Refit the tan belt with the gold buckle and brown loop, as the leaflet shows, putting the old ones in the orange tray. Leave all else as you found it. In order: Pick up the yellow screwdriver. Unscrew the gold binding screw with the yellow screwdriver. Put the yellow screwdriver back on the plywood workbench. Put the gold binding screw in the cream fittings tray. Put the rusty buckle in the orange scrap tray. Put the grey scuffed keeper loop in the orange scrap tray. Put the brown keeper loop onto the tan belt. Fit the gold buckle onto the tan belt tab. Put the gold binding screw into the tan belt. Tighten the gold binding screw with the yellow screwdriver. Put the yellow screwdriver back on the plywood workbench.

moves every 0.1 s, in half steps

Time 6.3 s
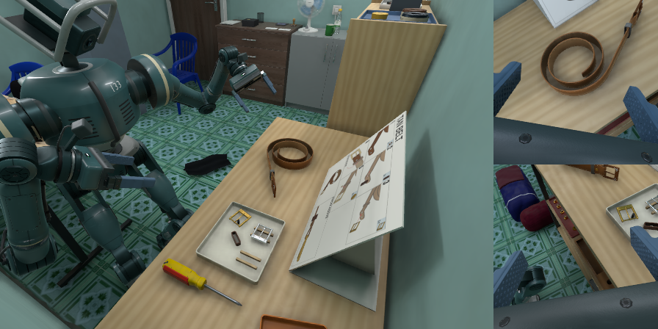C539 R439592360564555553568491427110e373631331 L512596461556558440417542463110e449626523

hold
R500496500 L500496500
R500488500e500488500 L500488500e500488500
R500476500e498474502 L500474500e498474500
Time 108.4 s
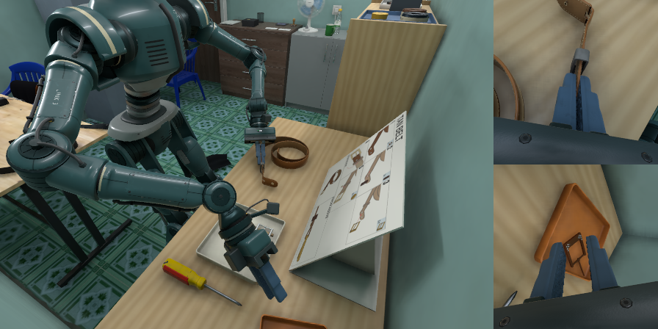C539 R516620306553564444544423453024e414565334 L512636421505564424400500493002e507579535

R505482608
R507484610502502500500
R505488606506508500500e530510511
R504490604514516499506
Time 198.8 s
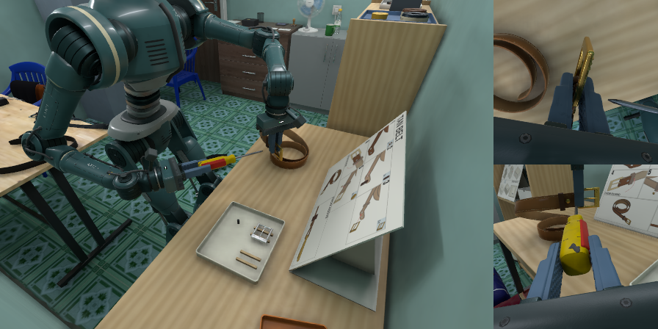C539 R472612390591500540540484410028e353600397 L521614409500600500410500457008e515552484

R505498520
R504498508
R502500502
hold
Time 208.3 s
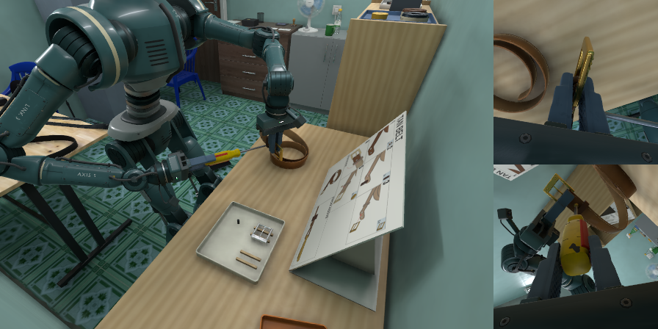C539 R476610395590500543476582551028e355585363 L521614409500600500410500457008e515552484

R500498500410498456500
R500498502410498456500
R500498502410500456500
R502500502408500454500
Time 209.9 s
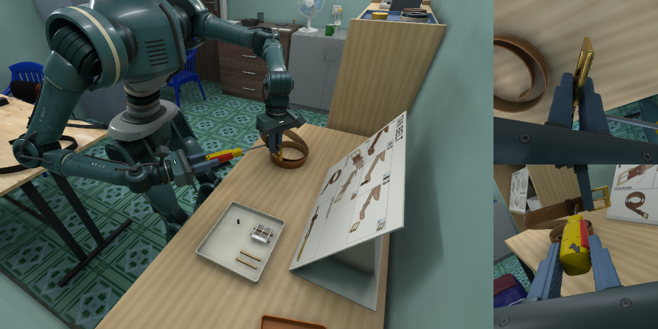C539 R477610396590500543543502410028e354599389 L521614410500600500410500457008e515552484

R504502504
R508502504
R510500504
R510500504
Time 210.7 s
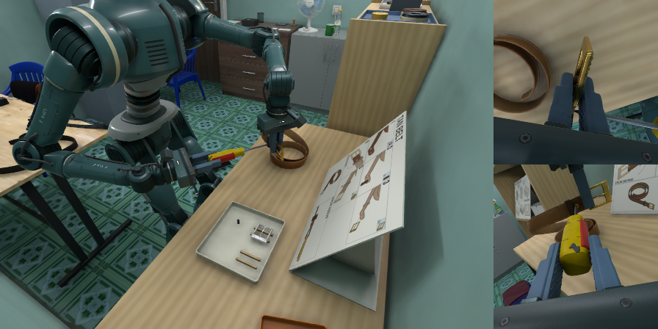C539 R479611397590499543542520412028e355599387 L522614410501600500410501457008e515552484

R504498500553500526500
R504498500569500535500
R504500502580502539500
R504500502580502539500
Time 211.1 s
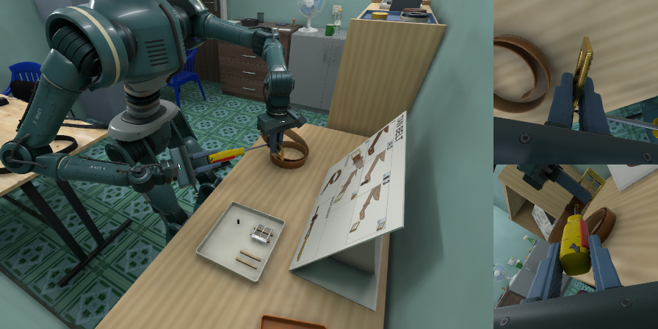C539 R479610397590499543531571437028e355596380 L522614410501600500410501457008e515552484

R506500500580500539500
R506500500582500542500
R504500500580500541500
R502500500580500541500
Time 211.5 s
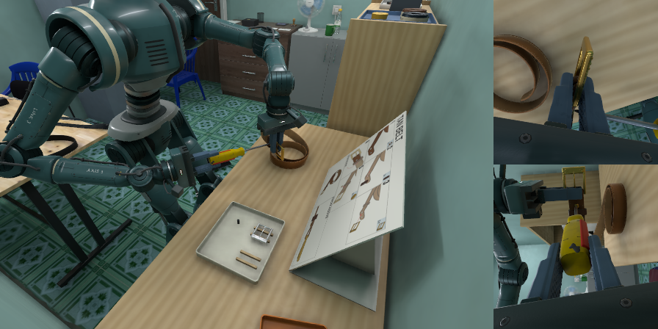C539 R479610397590499543505600492028e356592371 L522614410501600500410501457008e515552484

R504500500582500542500
R504500502582500542500
R504500502580500541500
R504500502580500541500
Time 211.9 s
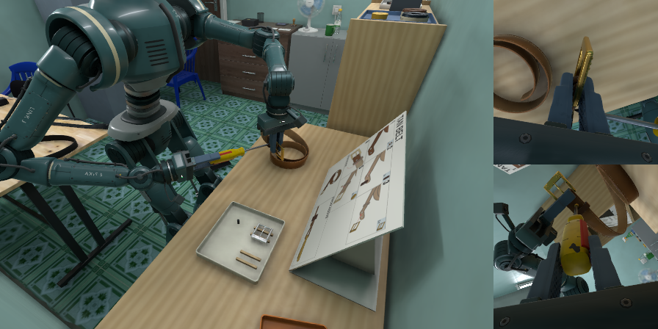C539 R479610397590499543479587546028e358588364 L522614410501600500410501457008e515552484

R504502502580500539500
R504502502582500540500
R504500502580498541500
R504500502580498541500
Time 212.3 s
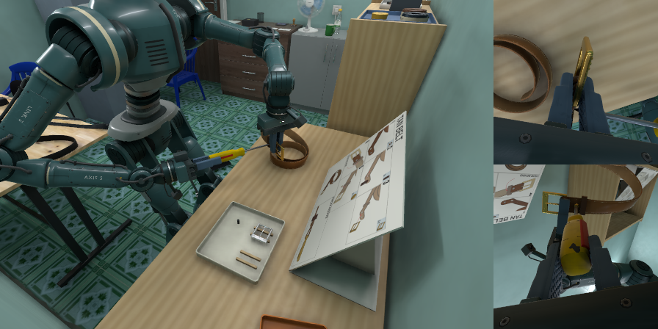C539 R479611397590500543459527587028e360585358 L522614410501600501410501457008e515552484

R502502502582500542500
R502500502582500542500
R504500502580500539500
R504500502582500540500
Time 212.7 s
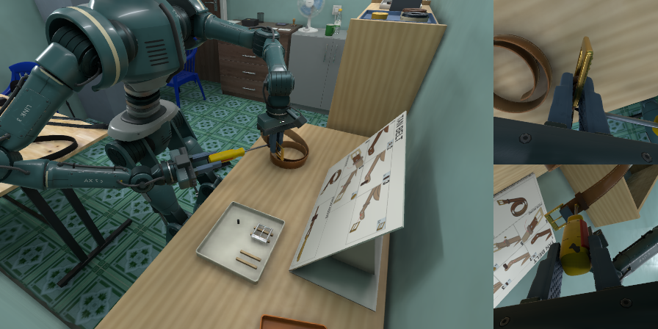C539 R479611397591499542461459583028e363582353 L522614410501600500410501457008e515552484

R504500502582498542500
R504500502580498539500
R504500504580500539500
R502498504582500542500
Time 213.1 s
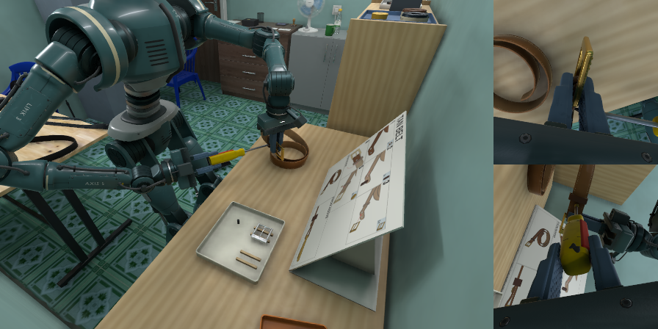C539 R479611397590499543477415547028e366578348 L522614410501600501410501457008e515552484

R502498502582500542500
R504498502582500540500
R504498502582500540500
R504498502582500540500
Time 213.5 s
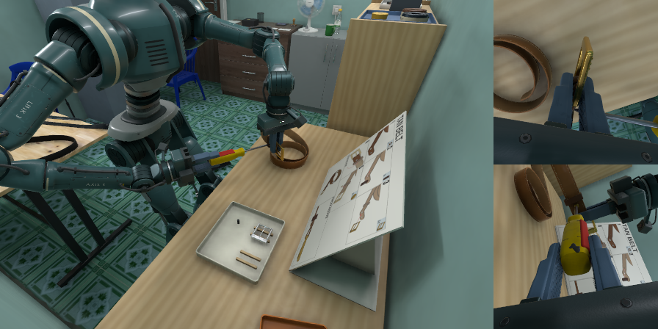C539 R479611398590500543509403480028e370574344 L522614410501600500410501457008e515552484

R504498502582500540500
R504498502582500540500
R504498502582500540500
R504498500582500540500
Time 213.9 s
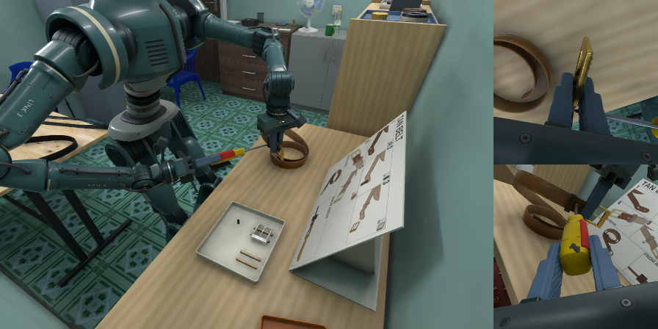C539 R479611398590499543534440428028e374572341 L522614410501600500410501457008e515552484

R504498500580500539500
R504498502582502540500
R504498502576502537500
R506498500547500524500
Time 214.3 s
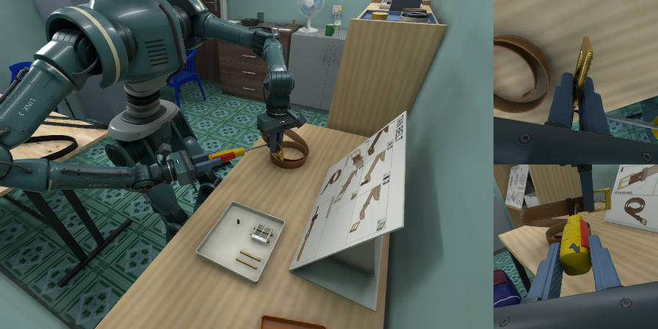C539 R479611398590499543543498410028e376570339 L522614410501600500410501457008e515552484

hold
hold
hold
R494500498
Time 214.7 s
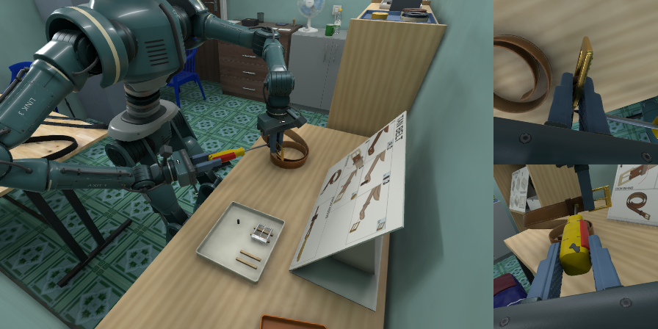C539 R479611398590499543543502410028e377570339 L522614410501600500410501457008e515552484

R490500494498502500500
R486500493484500493500
R484498493467500483500
R490500496441500471500
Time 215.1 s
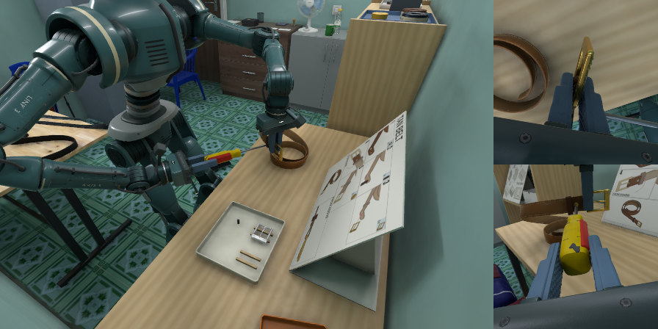C539 R476611396590500543542481411028e375567338 L521614409500600500410500457008e515552484

R498500498420498461500
R500500500408498456500
R500500498408500456500
R500498500408500454500
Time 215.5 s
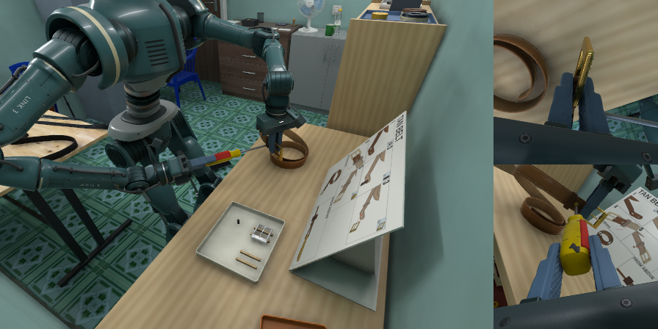C539 R476611396590500543528424441028e373568339 L521614409500600500410500457008e515552484

R500500500408498454500
R500500498408498456500
R500500498408500456500
R500500500406500456500
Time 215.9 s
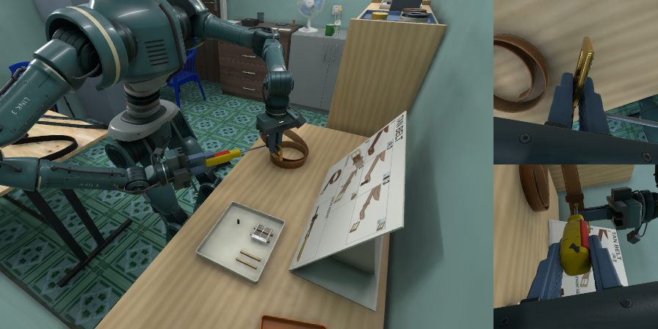C539 R476611396590500543492402516028e370570341 L521614410500600500410500457008e515552484

R500500500406500454500
R500500500410498456500
R500500500408498456500
R500498500408500456500
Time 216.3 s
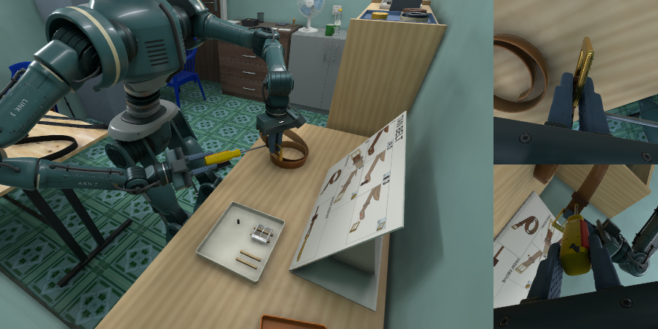C539 R476611395590500543464444575028e366573345 L521614410500600500410500457008e515552484

R500498500410500454500
R500500500410500456500
R500500500408500456500
R500498500408498456500
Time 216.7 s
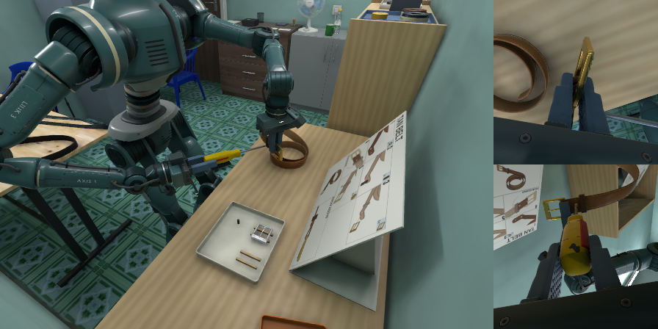C539 R476611395590500543458519589028e362577351 L521614410500600500410500457008e515552484

R500498500408498454500
R500498500408500454500
R500498500410500456500
R500498500410500456500
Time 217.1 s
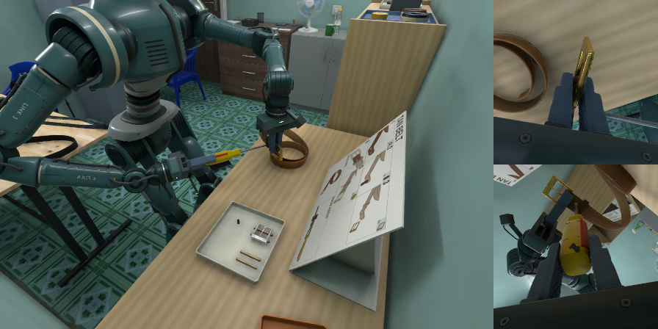C539 R476610395590500543476583550028e358581357 L521614410500600500410500457008e515552484

R500500500408500456500
R500500500410500456500
R500498502410498456500
R502500502408498456500
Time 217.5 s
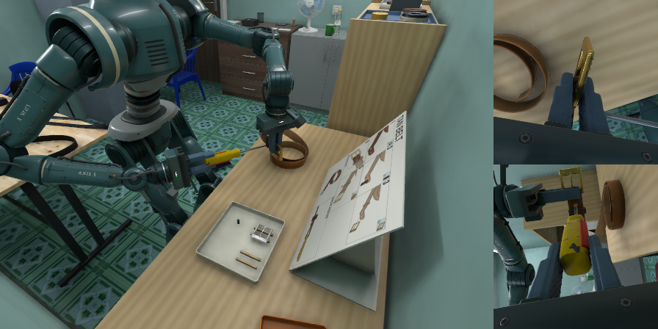C539 R476610395590500543508598482028e355586364 L521614410500600500410500457008e515552484

R502498502408500454500
R502500502410500456500
R502500504408498456500
R504498504410498456500
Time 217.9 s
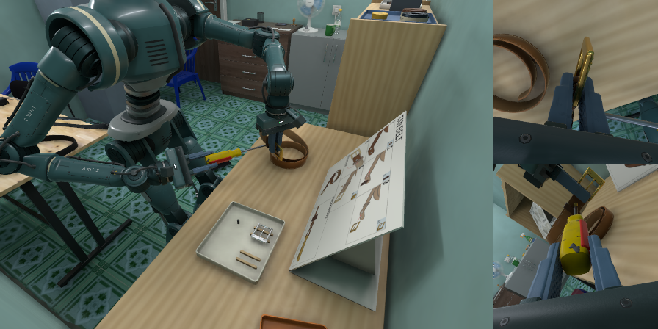C539 R476610396590500543536555424028e353591373 L521614410500600500410500457008e515552484

R504500502412500456500
R504500502429500465500
R502500500449498474500
R500500500473498487500
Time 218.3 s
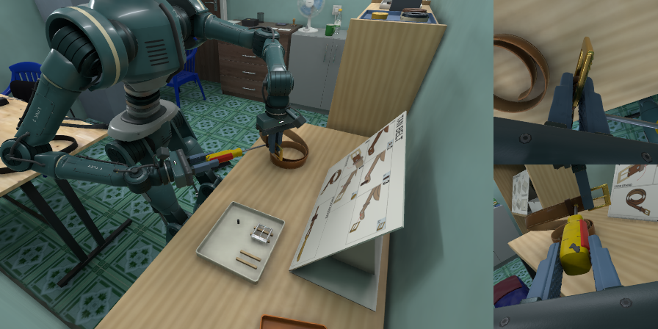C539 R477610396590500543543507410028e354596382 L521614410500600500410500457008e515552484

R500500500490500496500
hold
hold
R502500500
R504500502
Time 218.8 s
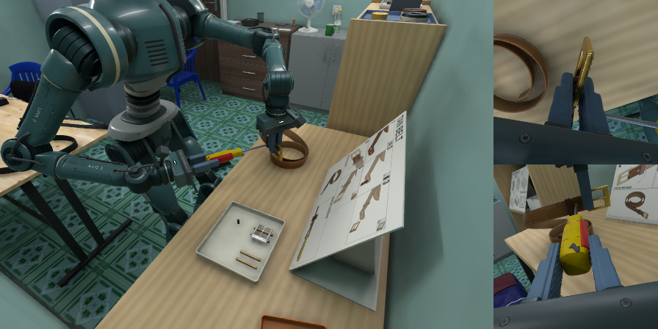C539 R477610396590500543543502410028e354596382 L521614410500600500410500457008e515552484

R506500504
R508500504
R510500504
R512500505
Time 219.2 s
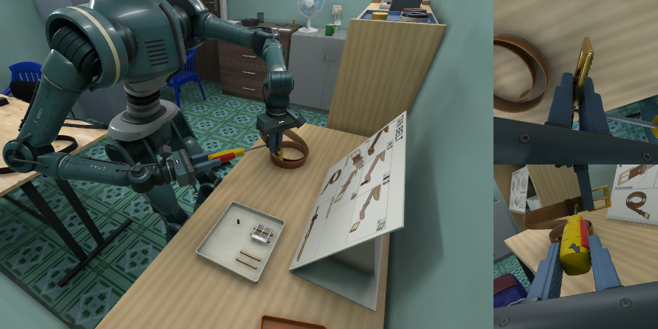C539 R478610397590500543543502410028e355597382 L521614410500600500410500457008e515552484

R510498504506500502500
R506498502516500507500
R504498502527502513500
R504498502539502520500
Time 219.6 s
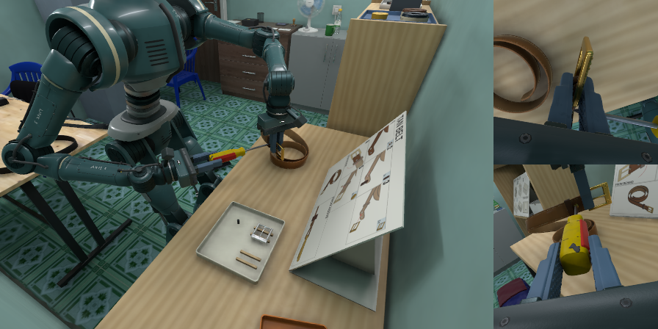C539 R479610397590500543543515411028e356596380 L522614410501600500410501457008e515552484

R504498500555500526500
R506498500571500535500
R506498502580502539500
R506500502582502540500
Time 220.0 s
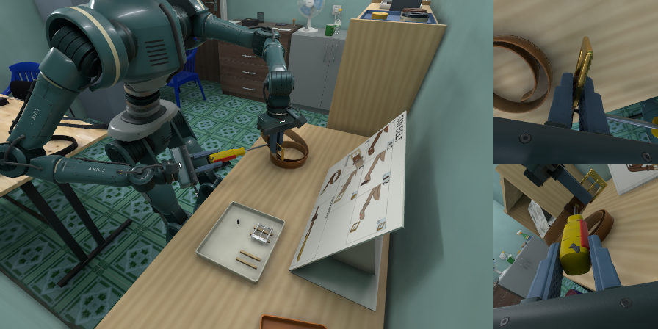C539 R479610397590500543533565431028e356593373 L522614410501600500410501457008e515552484

R506500500582502540500
R504498500584502542500
R506498500582500542500
R506500500582500542500
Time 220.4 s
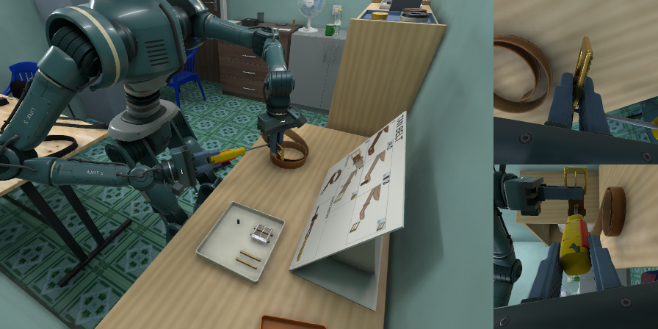C539 R479610397590500543507599486028e358589365 L522614410501600500410501457008e515552484

R506500500582502542500
R506500502582502542500
R506500502582502542500
R506500500580500539500
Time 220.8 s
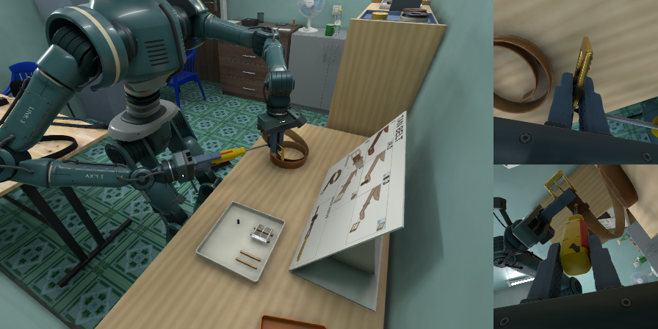C539 R480611397590499543479586546028e360586360 L522614410501600500410501457008e515552484

R506500500582500542500
R506500502582502542500
R504500502584502542500
R506500502584500542500
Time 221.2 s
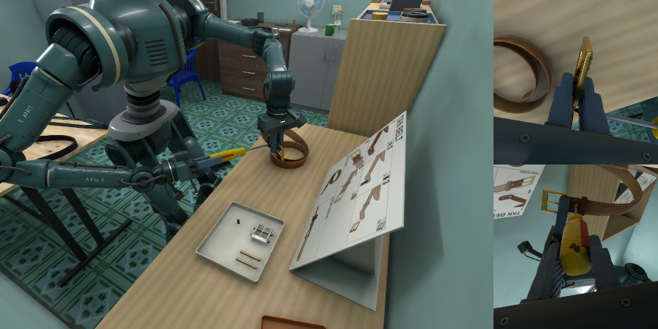C539 R479611397590499543460532586028e362583355 L522614410501600500410501457008e515552484

R506500502582500542500
R506500502582500542500
R504498502582500542500
R506498502582500542500
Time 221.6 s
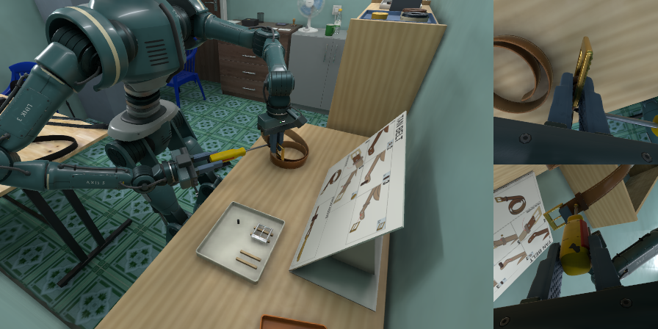C539 R480611397590500543460464584028e366579349 L522614410501600500410501457008e515552484

R506500502582500540500
R504500502580500539500
R506498502582500542500
R506498504582500542500
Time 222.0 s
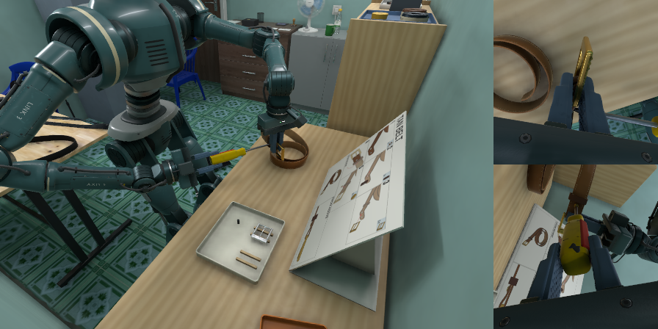C539 R480611397590499543475417550028e370576345 L522614410501600501410501457008e515552484

R506498504582500542500
R506498502582502542500
R506498502582502540500
R506498502584500540500
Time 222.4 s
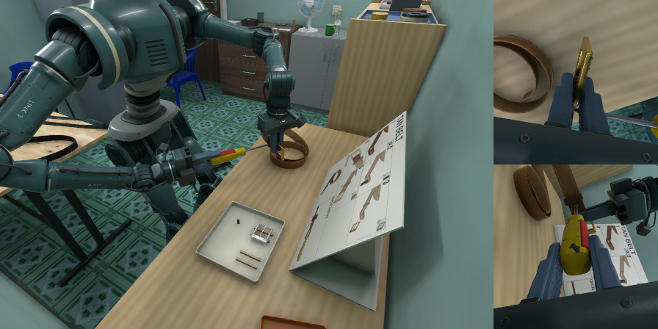C539 R480611398590500543508402482028e374573341 L522614410501600501410501457008e515552484

R506498502584500540500
R506498502582502540500
R506498502571502535500
R508496502551500524500
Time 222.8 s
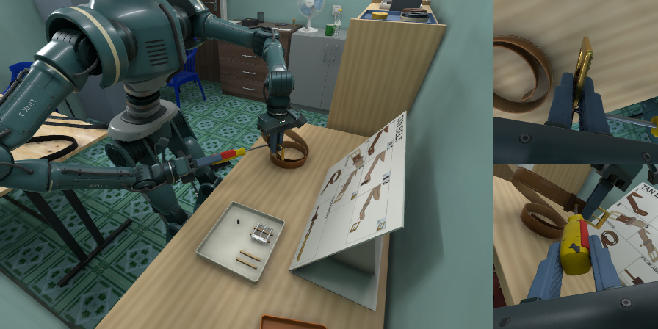C539 R479611398590499543531430435028e376571339 L522614410501600501410501457008e515552484

R508498502539500520500
R506498502535502518500
R506498502533502517500
R506498500533502517500
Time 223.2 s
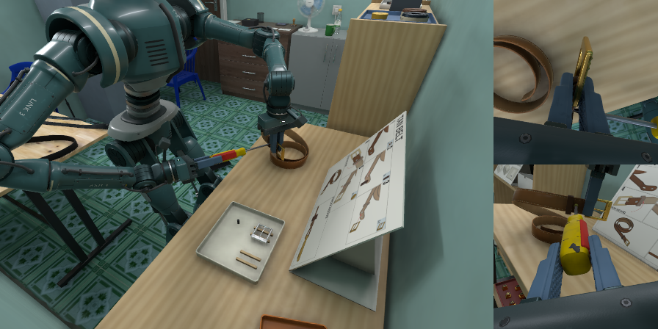C539 R480611398590500543539458418028e377570339 L522614410501600501410501457008e515552484

R506498500535500518500
R506498500535502518500
R506498502535502518500
R508498502535502516500
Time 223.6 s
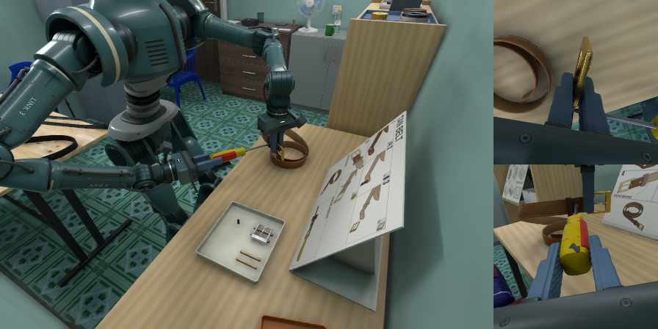C539 R479611398590500543543489410028e378569338 L522614410501600501410501457008e515552484

R508498500526502511500
hold
R506498502504502502500
hold
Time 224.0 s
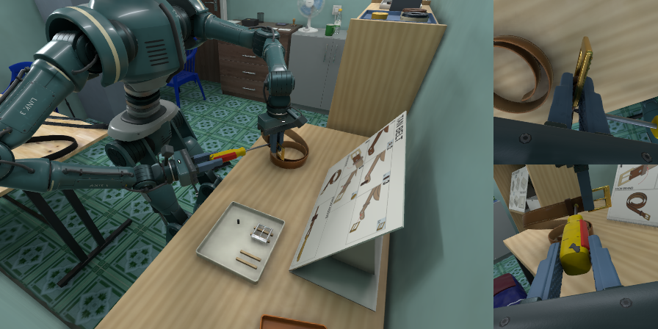C539 R480611398590500543543502410028e379569338 L522614410501600501410501457008e515552484

hold
R508498500506500502500
R508498500516500509500
R508498502524502511500
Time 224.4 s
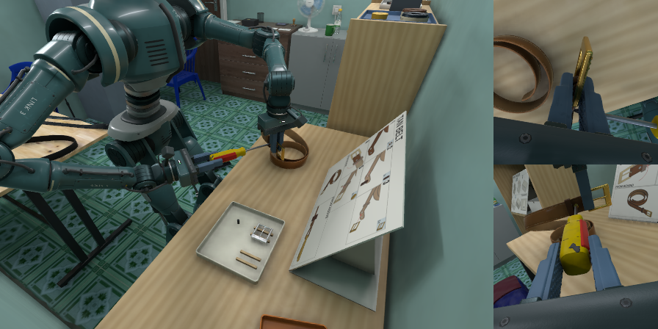C539 R480611398590500544544509410028e379569338 L522614410501600501410501457008e515552484

R506498502526502511500
R506498500518502509500
hold
hold
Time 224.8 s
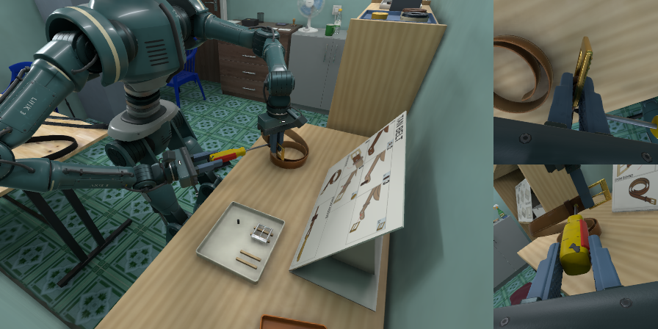C539 R480611398590500543542522412028e379569337 L522614410501600501410501457008e515552484

R504498500
R502498498
R496498496
R494500494494502496500
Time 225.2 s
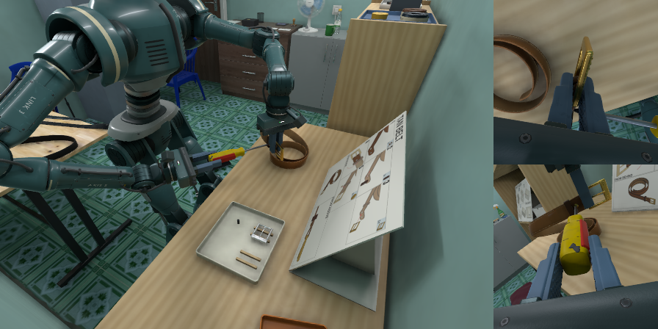C539 R479610398590500543542522412028e379568337 L521614410501600500410501457008e515552484

R492500490476502489500
R493498484459502480500
R493500480439502471500
R493500476422502463500
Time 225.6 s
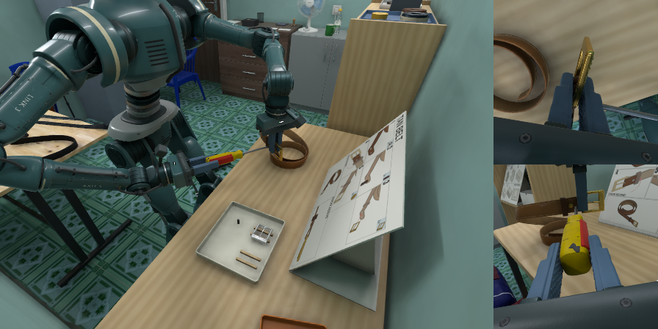C539 R477611394591500542541480411028e377566337 L521614409500600500410500457008e515552484

R493500474412502460500 L500500500
R493500474412504462500 L500502500500502500500
R491502470427510475500 L498510494500506500500
R493502466448522492500 L495520488500510500500
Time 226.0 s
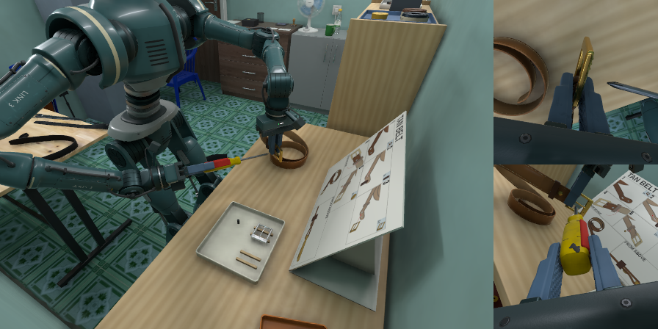C539 R475611387594503535525426438028e375562337 L520616409500600500408500460008e515553484

R492504462481538513500e476488507 L493532480500514500500
R490508458513550527500e471498513 L491540476500518500500
R486510455537560532500e475504513 L489546474500522500500
R482512451551570532500e485512511 L489550470500524500500
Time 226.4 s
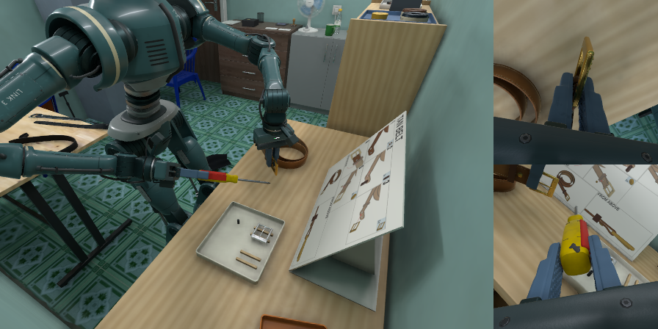C539 R473612377598521498511440421028e369561338 L518625403500600500404500474008e511557478

R478514451559572525500 L491550472500522502500
R478514453561570515500 L493544478500518500500
R478510455560564503500 L495536484498512500500
R478506459556558492500 L496532490498508500500
